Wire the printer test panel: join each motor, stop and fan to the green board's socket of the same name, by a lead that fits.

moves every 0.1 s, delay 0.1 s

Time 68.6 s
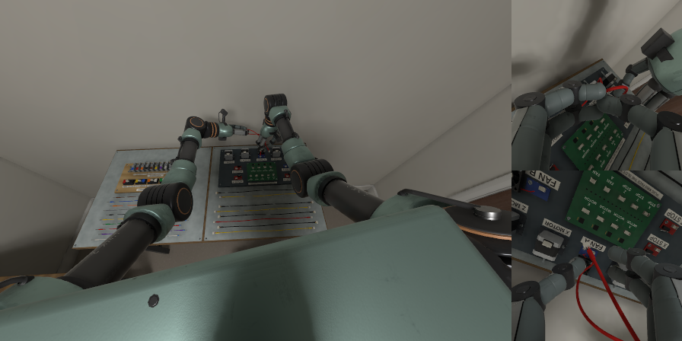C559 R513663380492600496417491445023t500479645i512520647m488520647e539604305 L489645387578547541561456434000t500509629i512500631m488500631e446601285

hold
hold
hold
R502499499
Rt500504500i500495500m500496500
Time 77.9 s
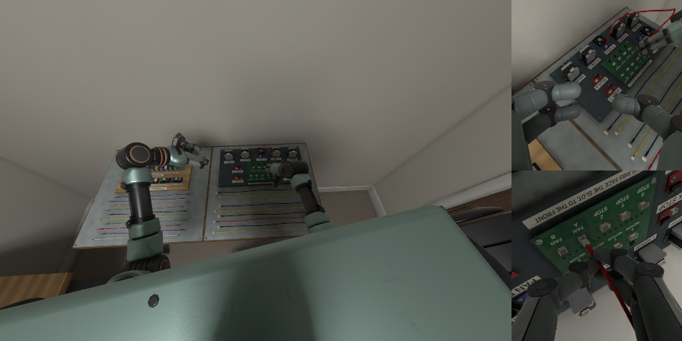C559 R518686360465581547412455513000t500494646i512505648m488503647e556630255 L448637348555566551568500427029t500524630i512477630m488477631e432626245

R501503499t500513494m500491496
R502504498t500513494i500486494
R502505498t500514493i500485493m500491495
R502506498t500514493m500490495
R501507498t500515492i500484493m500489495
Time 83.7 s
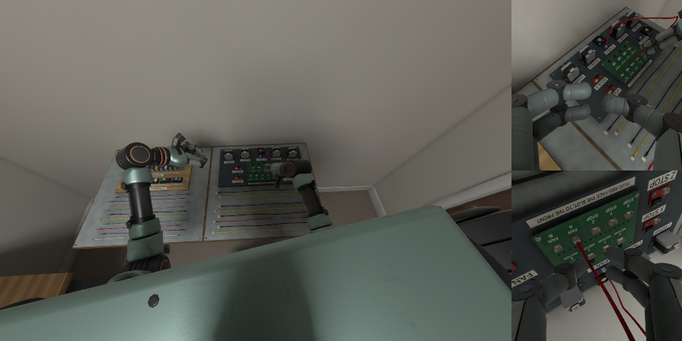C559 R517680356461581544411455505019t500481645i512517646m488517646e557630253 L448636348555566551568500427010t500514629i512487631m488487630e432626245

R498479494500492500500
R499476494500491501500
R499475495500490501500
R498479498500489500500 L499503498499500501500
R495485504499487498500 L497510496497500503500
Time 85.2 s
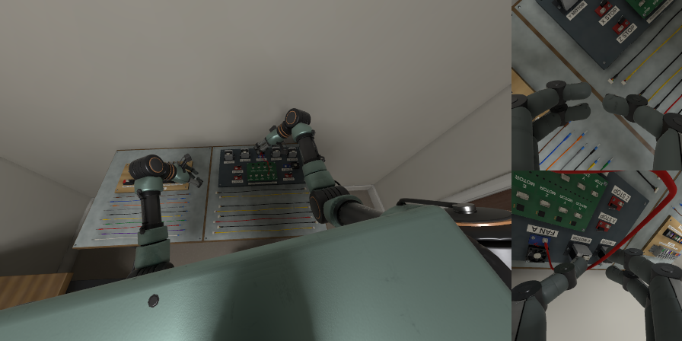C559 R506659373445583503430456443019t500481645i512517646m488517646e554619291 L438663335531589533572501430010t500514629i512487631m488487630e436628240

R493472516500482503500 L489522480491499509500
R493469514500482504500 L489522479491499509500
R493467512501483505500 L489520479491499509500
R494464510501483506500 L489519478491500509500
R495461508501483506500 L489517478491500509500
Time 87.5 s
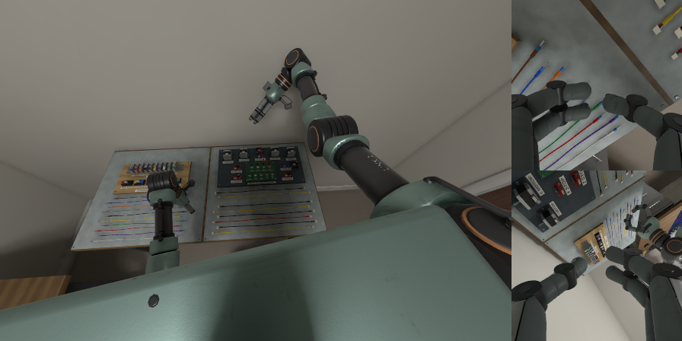C559 R500621383438571467488450414019t500481645i512517646m488517646e548582323 L425684312501600500573499431010t500514629i512487631m488487630e443629234

B492498453
B491498444
B489498434
B488498429
B487498423
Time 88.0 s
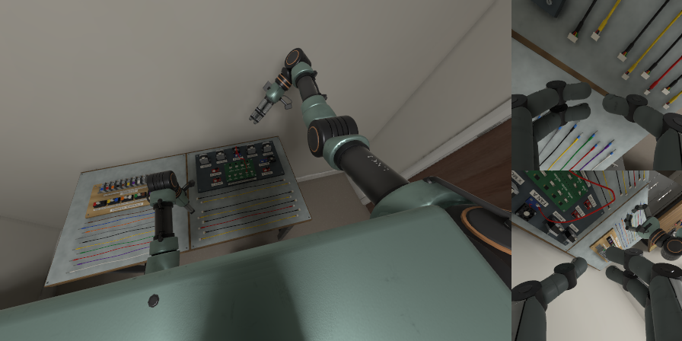C559 R500621382438571467488450414019t500481645i512517646m488517646e545583324 L425684312501600500573499431010t500514629i512487631m488487630e441629233

B487497419
B486497417
B486497417
B486498420
B487498423
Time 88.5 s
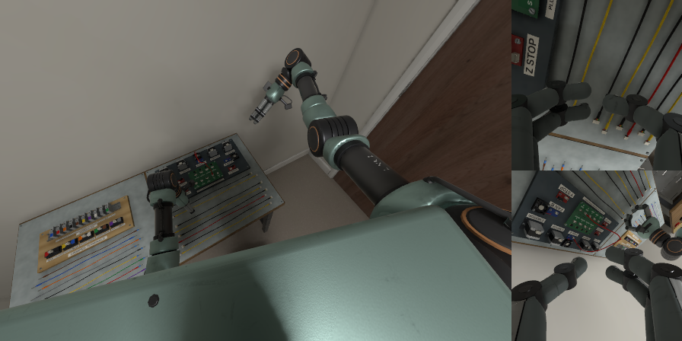C559 R500621383437571467488450414019t500481645i512517646m488517646e545582324 L425684312501600500573499431010t500514629i512487631m488487630e441629233

B488498429
B490498436
B491498445
B493498455
B495498467
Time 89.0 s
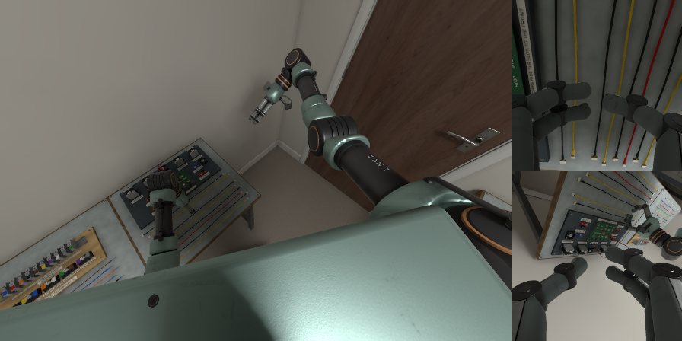C559 R500621383437571467488450414019t500481645i512517646m488517646e546582324 L425684312501600500573499431010t500514629i512487631m488487630e442629234

B497499479
B498500490
hold
hold
hold
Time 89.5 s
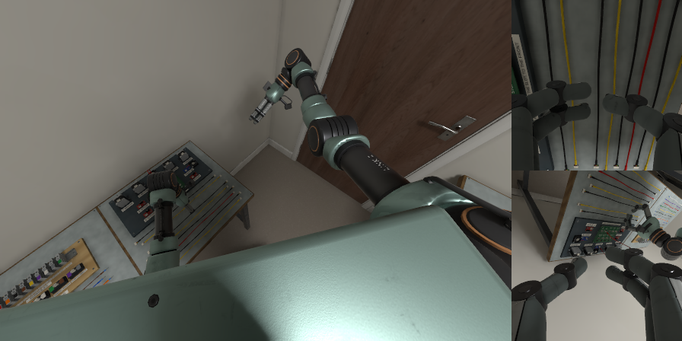C559 R500621383437571467488450414019t500481645i512517646m488517646e548582323 L425684313501600500573500431010t500514629i512487631m488487630e442629235

hold
hold
L508513506
L515528513
L518534515
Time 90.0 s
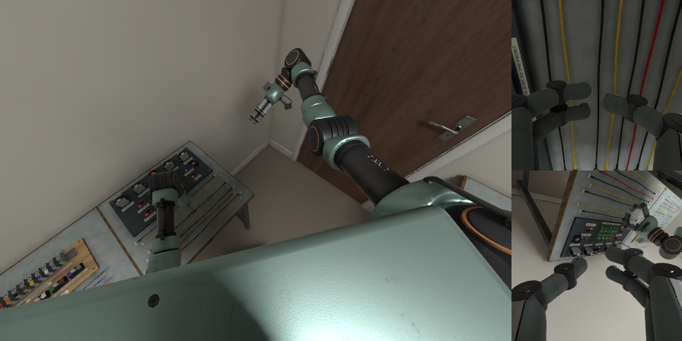C559 R500621383438571467488450414019t500481645i512517646m488517646e548582323 L427688314501600500573499431010t500514629i512487631m488487630e443629235

L516530512500501501500
L510523506
L505517502
L501515499501500500500
L500513498
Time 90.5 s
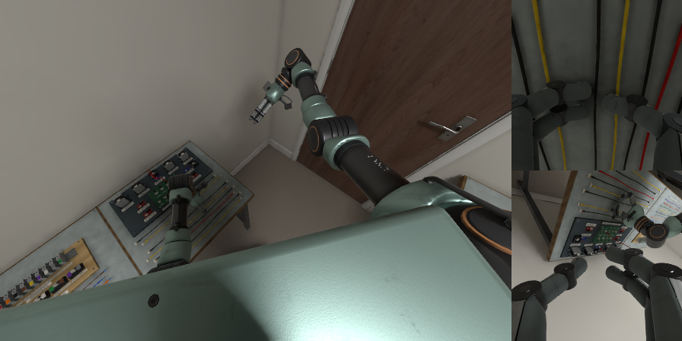C559 R500621383437571467488450414019t500481645i512517646m488517646e548582322 L432701318500600499572500431010t500514629i512487631m488487630e447628241

L499508498
hold
L500501499
hold
Lt500496500i500504500m500504500
Lt500495500i500505500
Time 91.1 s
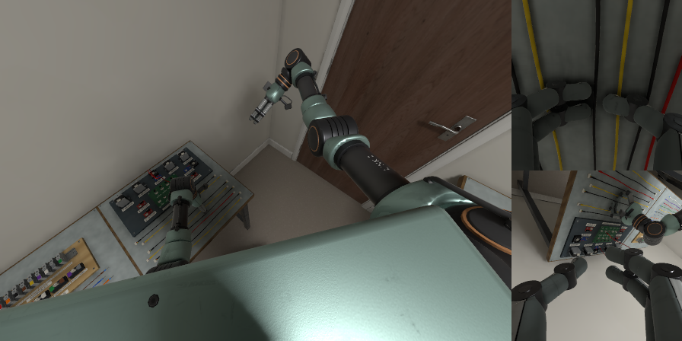C559 R500621383438571467488450414019t500481645i512517646m488517646e548582323 L432704319500600500572500431010t500514629i512487630m488487630e447628242

L500502499m500505500
Lt500496500i500505500m500505500
L500503499t500497501i500504501
Lt500497501i500504501m500504501
Lt500496501i500504501m500504501
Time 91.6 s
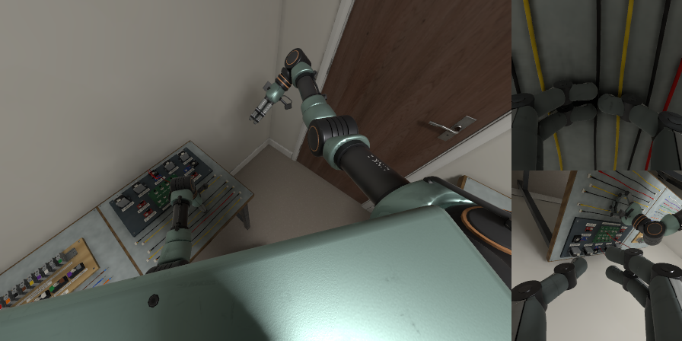C559 R500621383437571467488450414019t500481645i512517646m488517646e548582323 L432704319500600500572500431000t500510629i512493630m488493630e446628242

Lt500496500i500505500m500505500
L500503498t500496500i500505500m500505500
Lt500495500i500505500m500505500
L500503497t500500499i500502500m500502500
L500503497t500494496i500505497m500505497
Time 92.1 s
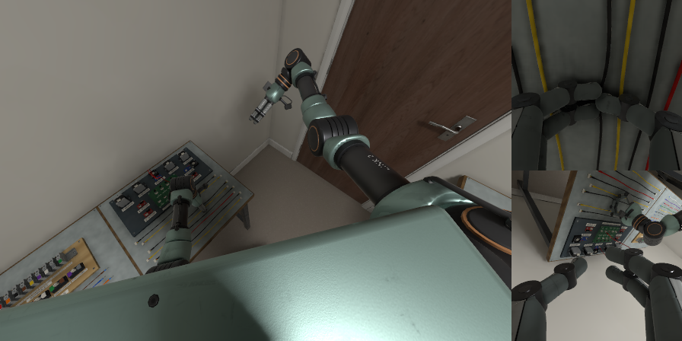C559 R500621383437571467488450414019t500481645i512517646m488517646e548582323 L432703319500600500572500431000t500508630i512496632m488496632e446627242

L500503497t500488491i500510493m500510493
Lt500484488i500513491m500513491
hold
L501502497
L501503497
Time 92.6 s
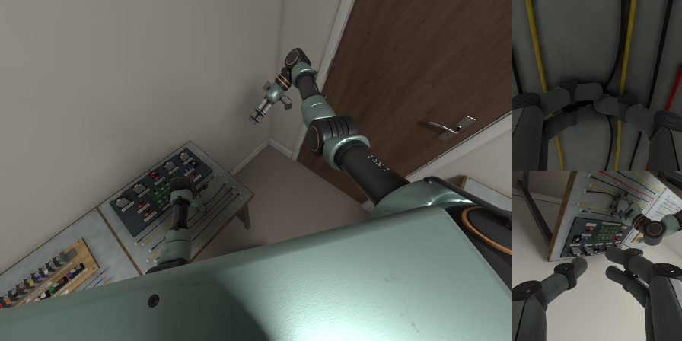C559 R500621383438571467488450414019t500481645i512517646m488517646e548582323 L432704319500600500572500431000t500506629i512497630m488498630e447628242

hold
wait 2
Rt500502500i500499500m500499500 L500499497
Rt500506498i500496499m500496499 L500496497
Rt500502500i500499500m500499500 L500492499
Rt500499500 L499489501501500499500
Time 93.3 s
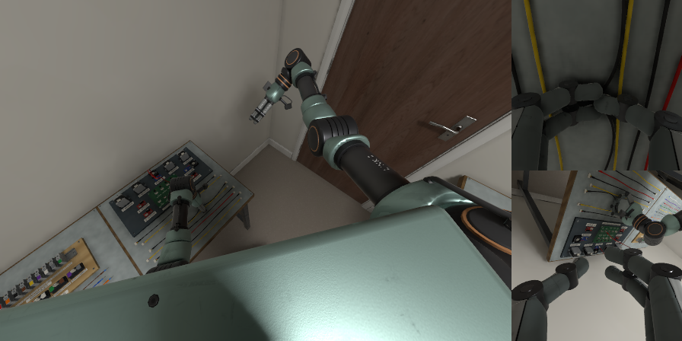C559 R500621383438571467488450414014t500484645i512516646m488515646e548582322 L432703318500600500572500431000t500506629i512497630m488498630e447628241

Rm500502501 L498486503501500496500
L496481506502500493500
L495471512503500490500
Ri500501500 L494461516504502486500
L494453517505504484500
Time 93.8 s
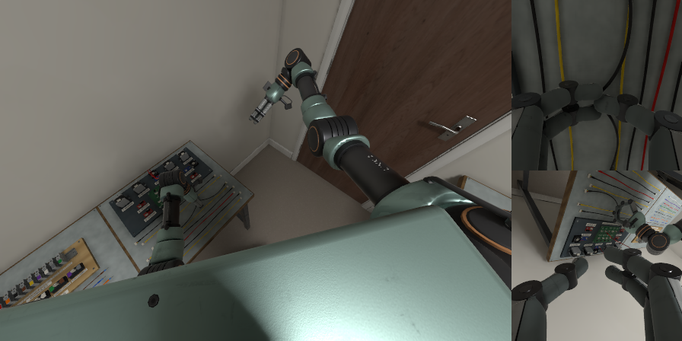C559 R500621383437571467488450414017t500482645i512516646m488517647e548582323 L431693323511599504572495430000t500506629i512497630m488498630e442628242

L495449515506506483500
L497447511506508484500
L499446508506509485500
L501446505506511486500
L502449504506512487500
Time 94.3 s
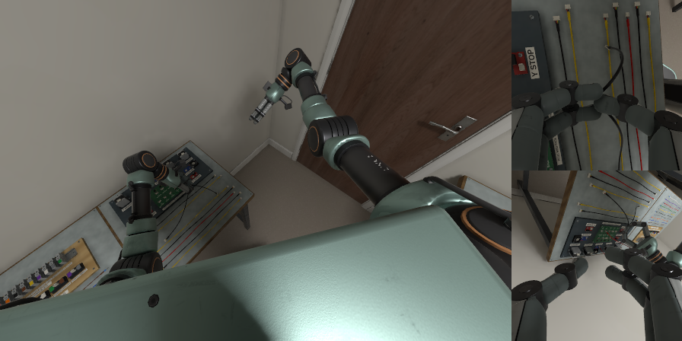C559 R500621383438571467488450414017t500482645i512517646m488517647e548582322 L430666329539592510559484421000t500506629i512497630m488498630e427625246

L504454506507513488500
L506457510508514488500
L508462514508514488500
L509465517508513489500
L512468520509513490500
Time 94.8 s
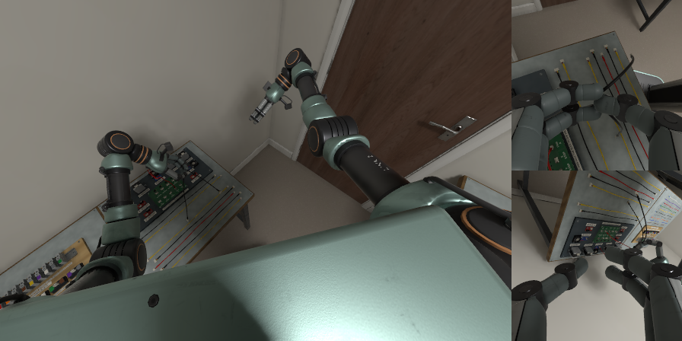C559 R500621383438571467488450414017t500482645i512517646m488517647e548582322 L433644335559580510535485407000t500506629i512497630m488498630e417620253

L514468524511512489500
R501499499 L516470526511512489500
L517471528511511490500
L521471530512511490500
L523471531512510490500
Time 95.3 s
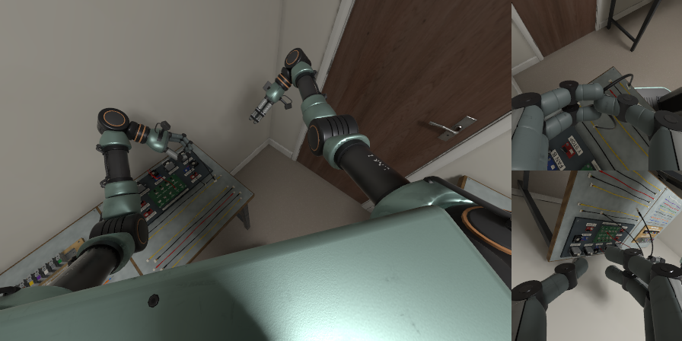C559 R500621383438571467488450414017t500482645i512517646m488517647e548582323 L441628348575566509512499401000t500506629i512497630m488498630e418612267

R501498498 L525470530512510490500
R501498498 L527469529513510490500
L529468526513510491500
L532466525513510491500
L533465522513510491500
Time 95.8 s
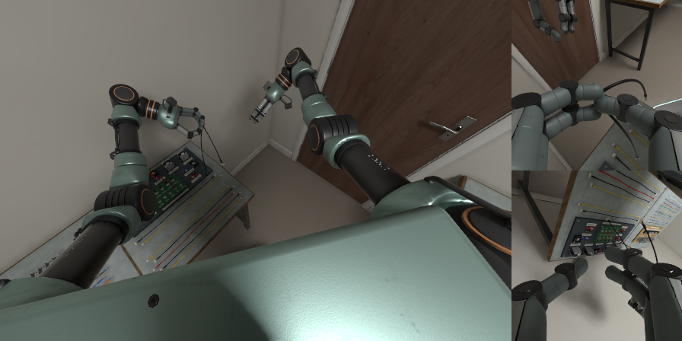C559 R500621383438571467488450414017t500482645i512517646m488517647e548582322 L455612364587550506495521402000t500506629i512497630m488498630e423600283

R501498498 L533464520513510492500
L534463517513510492500
L535462514513510492500
L537462510513510492500
R500499498 L537462507513510493500
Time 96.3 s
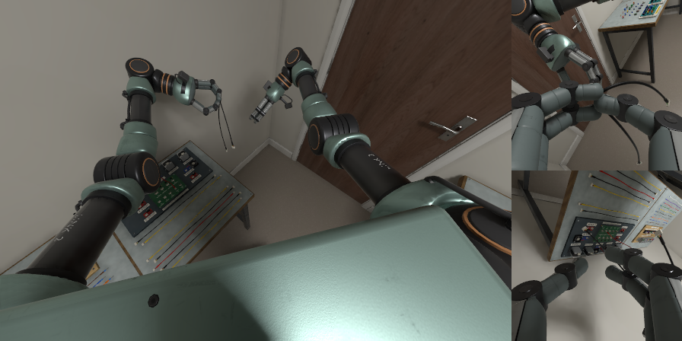C559 R500621383438571467488450414017t500482645i512517646m488517647e548581323 L473593374594535499482544412000t500506629i512497630m488498630e431584295

L539462504513510493500
L537464501512509494500
L523478499508505496500
L508491497
hold
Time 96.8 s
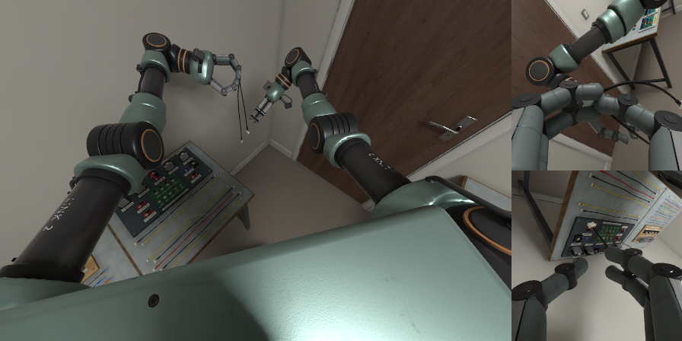C559 R500621383437571467488450414017t500482645i512517646m488517647e548581323 L489578376596527491475562425000t500506629i512497630m488498630e438567301

L498499496
hold
hold
R501498497
R501498496
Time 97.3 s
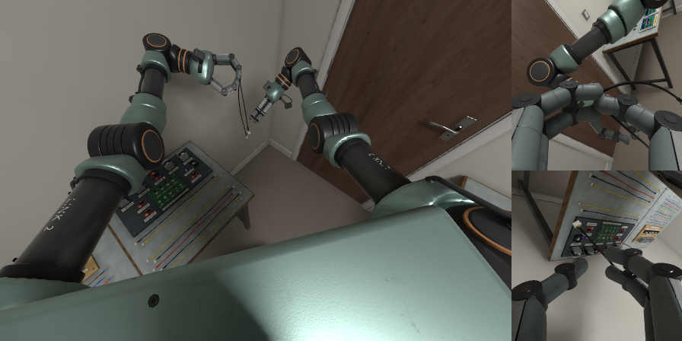C559 R500621383438571467488450414017t500482645i512517646m488517647e548581323 L489578376596527491476562425000t500506629i512498630m488498630e438568301

hold
hold
hold
hold
hold
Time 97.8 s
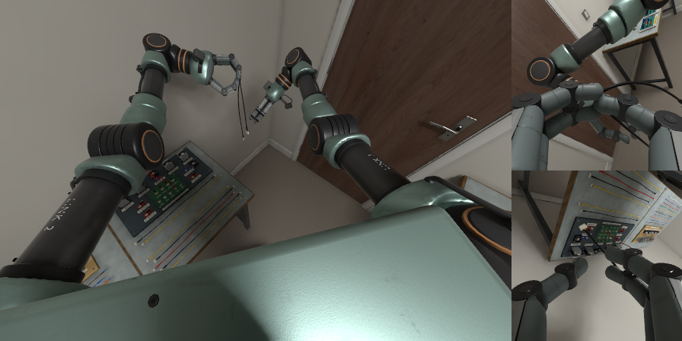C559 R500621383438571467488450414017t500482645i512517646m488517647e548581323 L489578376596527491476562425000t500506629i512498630m488498630e438568301

hold
hold
hold
hold
hold
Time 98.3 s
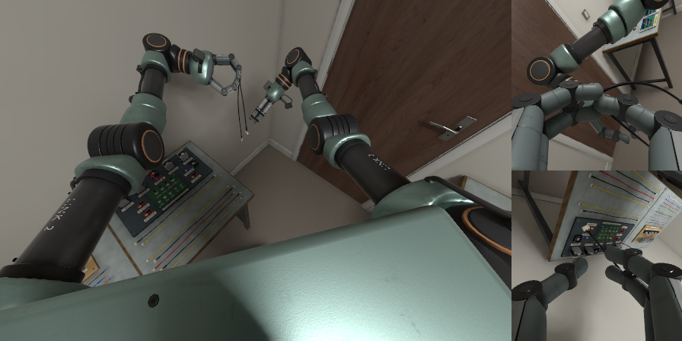C559 R500621383438571467488450414017t500482645i512517646m488517647e548581323 L489578376596527491476562425000t500506629i512498630m488498630e438568301

hold
hold
hold
hold
hold
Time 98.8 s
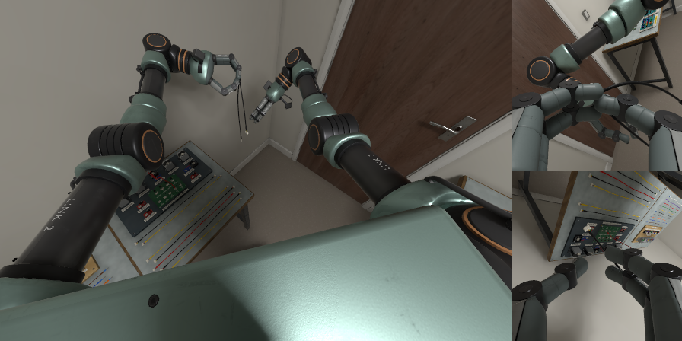C559 R500621383438571467488450414017t500482645i512517646m488517647e548581323 L489578376596527491476562425000t500506629i512498630m488498630e438568301

hold
R492511491502501495500t500499500i500501500m500501500
R484524484503502490500
R479532477505503488500
R479528478506505489500
R480521481505506491500
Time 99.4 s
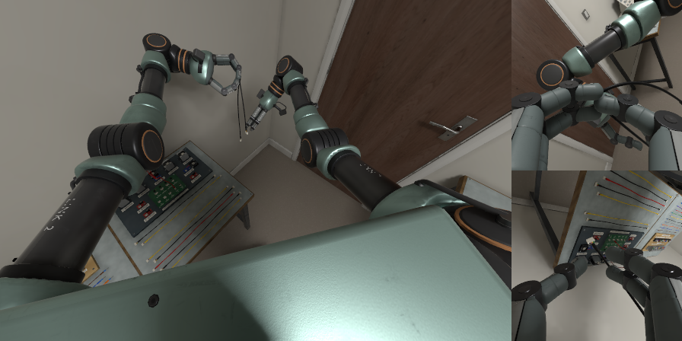C559 R495629378445579472481455413019t500481645i512517646m488517647e544591316 L489578376596527491476562425000t500506629i512498630m488498630e438568301

R482514488503505494500
R485508496502503497500
R487504502
R487501506
R488500505
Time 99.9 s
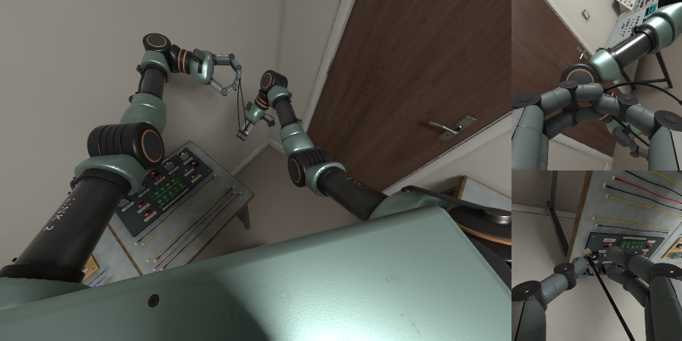C559 R486637375451585480471463412019t500481645i512517646m488517647e537598310 L489578376596527491476562425000t500506629i512498630m488498630e438568302

R492500502
R497499499
hold
hold
hold
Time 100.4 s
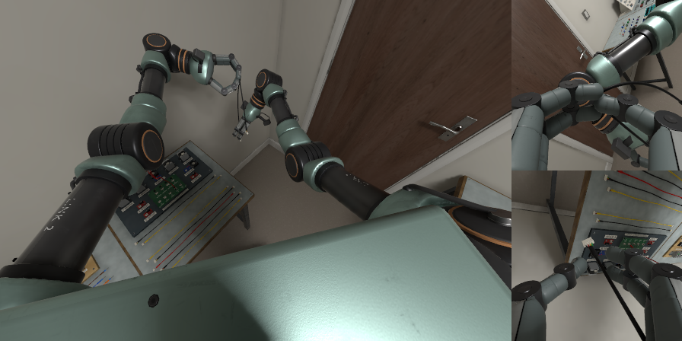C559 R483637376451585480471463412019t500481645i512517646m488517647e535595311 L489578376596527491476562425000t500506629i512498630m488498630e438568301

hold
hold
R501499499
R501499499
hold
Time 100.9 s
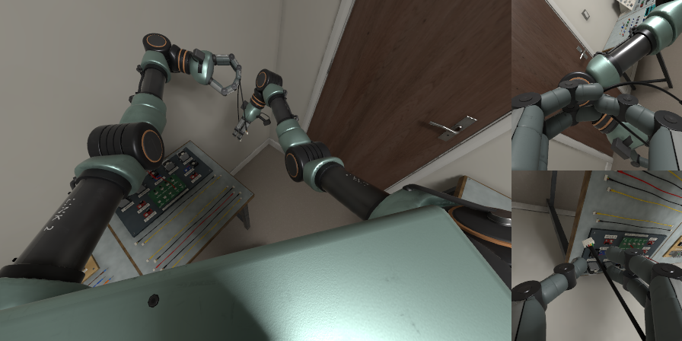C559 R483638376451585480471462412019t500481645i512517646m488517647e535595311 L489578376596527491476562425000t500506629i512498630m488498630e438568301

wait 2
Rt500504500i500496500m500495500
Rm500494500
R500498497t500504500i500496500
Rt500504500i500495500m500494499
R500499498t500504500m500494499
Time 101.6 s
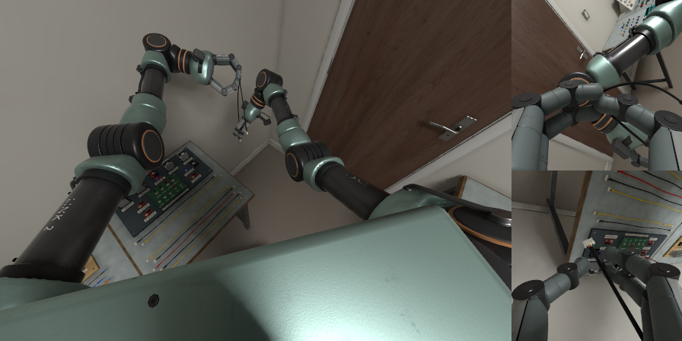C559 R483637377451585480471463412012t500485645i512514646m488513647e535595312 L489578376596527491476562425000t500506629i512498630m488498630e438568301

Rt500504500i500495500m500495500
Rt500504500i500495500m500495500
Rt500504500i500495500m500496500
Rt500504500i500495500m500495500
Rt500504500i500495500m500495500
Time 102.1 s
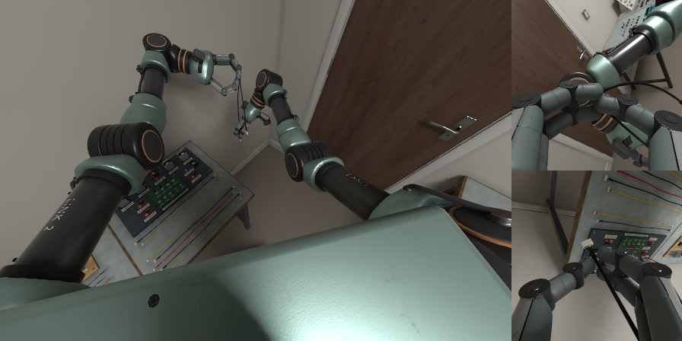C559 R483638376451585480471462412000t500490645i512508647m488506647e535595312 L489578376596527491476562425000t500506629i512498630m488498630e438568301

Rt500505500i500495500m500495500
Rt500502499i500498499m500499499
Rt500506497i500494497m500496498
Rt500507497i500493497m500495498
hold
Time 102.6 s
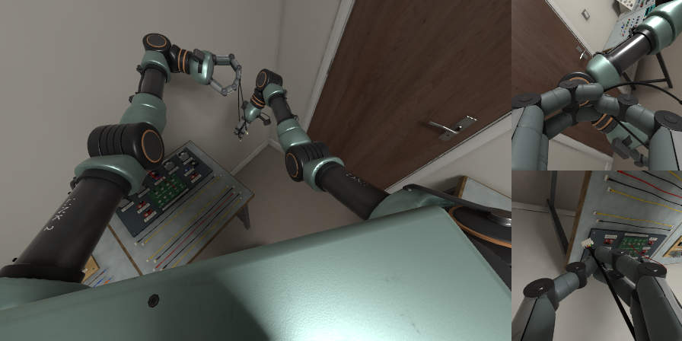C559 R483637377451585480471463412000t500492646i512506647m488502646e535595312 L489578376596527491476562425000t500506629i512498630m488498630e438568301

hold
hold
hold
B501502506
B502504516
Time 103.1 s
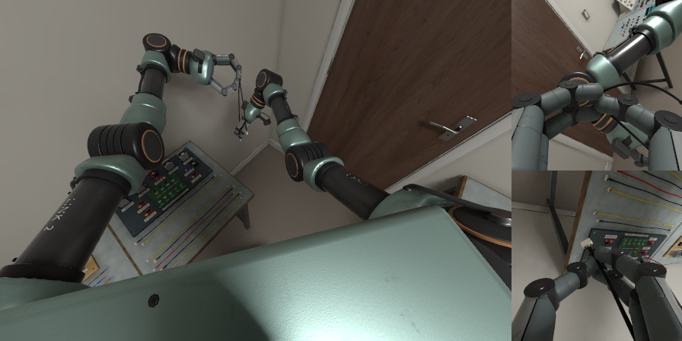C559 R483638377451585480471462412000t500493646i512506647m488501647e535595312 L489578376596527491476562425000t500506629i512498630m488498630e438568301

B503507528
L496499497500500500500 B504510540
B506513550
B507515561
B507517569
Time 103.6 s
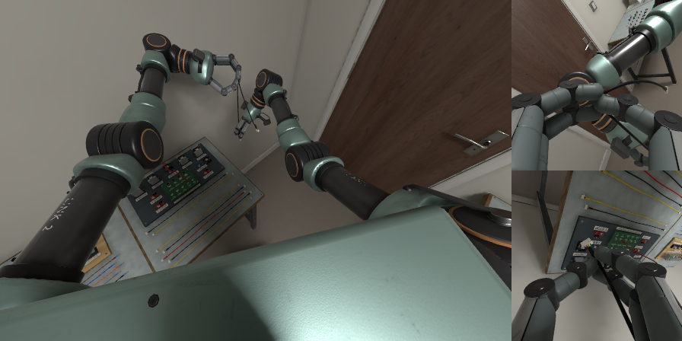C559 R483638377451585480471462412000t500493646i512506647m488501647e534595312 L489578376596527491476561425000t500506629i512498630m488498630e437567301

B507519573
B508520578
B508521582
B508521584
B508521581
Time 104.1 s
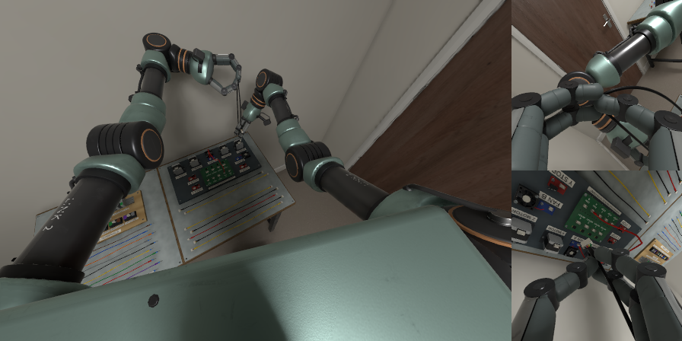C559 R483637376451585480471462412000t500493646i512506647m488501647e535595311 L489578376596527491476561425000t500506629i512498630m488498630e438567301

B508520580
L501498495 B508519574
B507517567
R503498497500500500500 B506515561
B505512551
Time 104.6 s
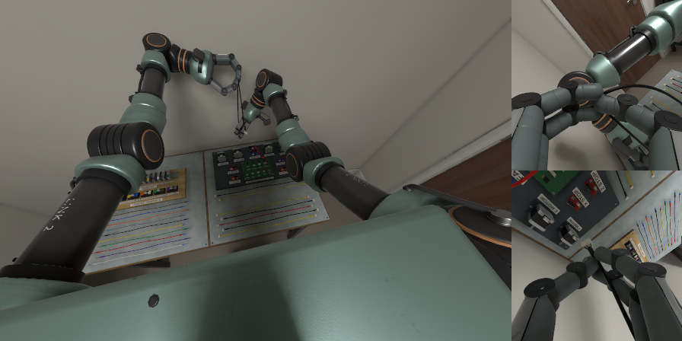C559 R483637376451585480471462412000t500493646i512506647m488501647e535595311 L489578376596527491476562425000t500506629i512498630m488498630e439568301

B505510541
B504507529
B502504517
hold
hold
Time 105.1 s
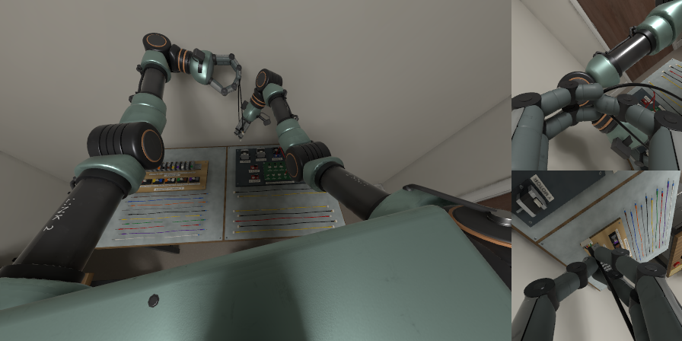C559 R484637376452585480471462412000t500493646i512506647m488501647e536595311 L489578376596527491476562425000t500506629i512498630m488498630e439568301

hold
hold
hold
hold
hold
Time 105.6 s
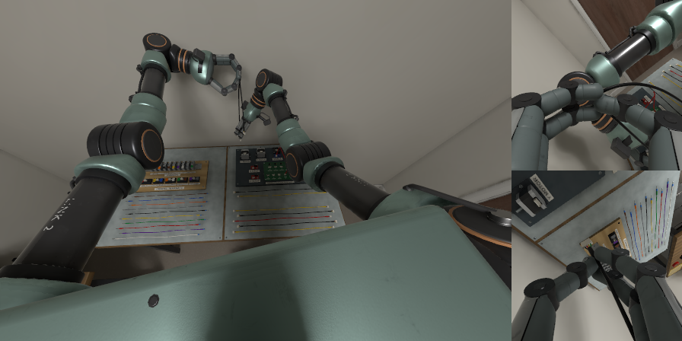C559 R483637376451585480471462412000t500493646i512506647m488501647e535595312 L489578376596527491476561425000t500506629i512498630m488498630e438567302

hold
hold
hold
hold
R506503502500507499500 L499505498500499500500
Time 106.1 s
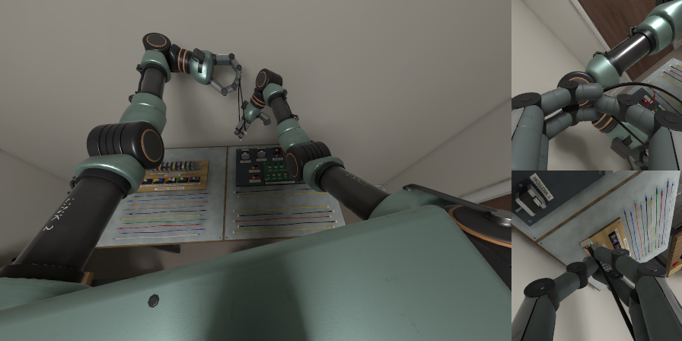C559 R483637376451585480471462412000t500493646i512506647m488501647e535595312 L489578376596527491476561425000t500506629i512498630m488498630e438567301

R511506506500515498500 L497511499500497500500
R515508507500518497500 L497515499500496500500
R516508507500519497500 L498515499500496500500
R516507506500518498500 L497514499500496501500
R516506505500518499500 L497514499500496501500
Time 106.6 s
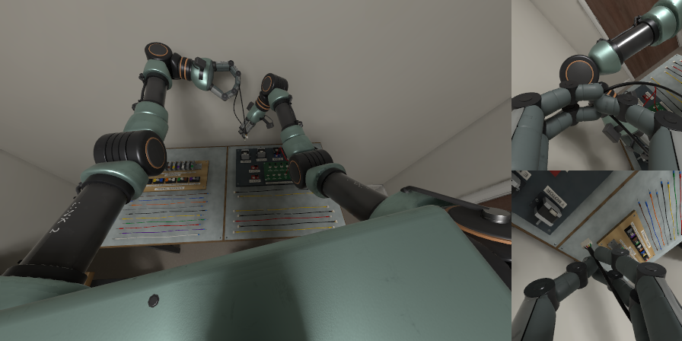C559 R489641380451587491450464421000t500493646i512506647m488501647e538601308 L488584377596527495479561424000t500506629i512497630m488498630e438573300

R516505505500519499500 L497515499500496501500
R517505505500519499500 L497515498500497500500
R517504504501518499500 L496514498500497500500
R517504503501518500500 L496516498500496500500
R516503502501519501500 L497516498500496501500
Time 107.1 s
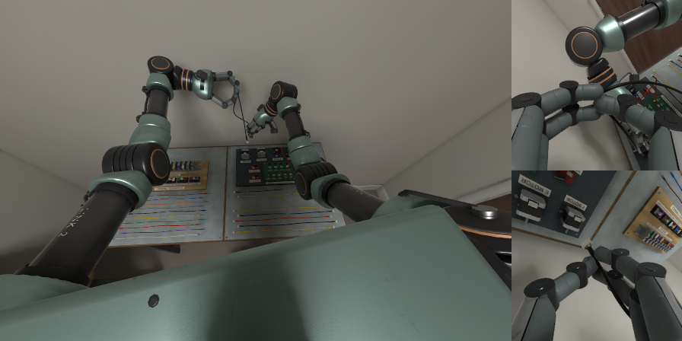C559 R497644384452588507427465442000t500493646i512506647m488501647e543608303 L486592378596528501483561422000t500506629i512497630m488498630e437580298

R516503502500519501500 L497516498500496501500
R516503502500519501500 L496517499500495501500
R515504502501518501500 L496519499500495500500
R514505502501518502500 L495522499500495500500
R513506502501518502500 L495523499501494500500
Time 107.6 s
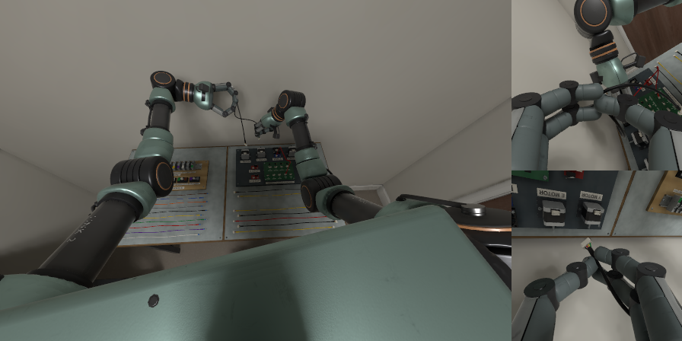C559 R505646386456587524412464469000t500493646i512506647m488501647e548614296 L484601379595529509489560421000t500506629i512498630m488498630e437587294

R512508503501519502500 L494525499500493500500
R510513503501519502500 L494531500500492501500
R506518504501519502500 L492537501500490501500
R501525505501518501500 L491544501500489501500
R498530505500517500500 L489549500500488501500
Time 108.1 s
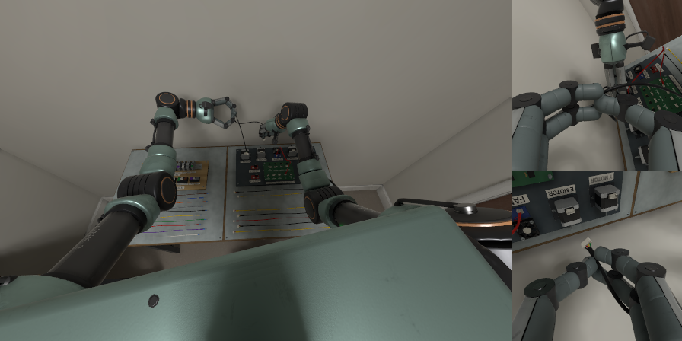C559 R511652389463585538408460499000t500493646i512506647m488501647e550619290 L481617380593530521499561421000t500506629i512497630m488498630e437597288

R495530504500515500500 L488549500500489502500
R495529502501512500500 L489546498499489503500
R496525500501508500500 L491538498500491503500
R498523499501505500500 L493533498500492502500
R500522498 L493529499500493501500
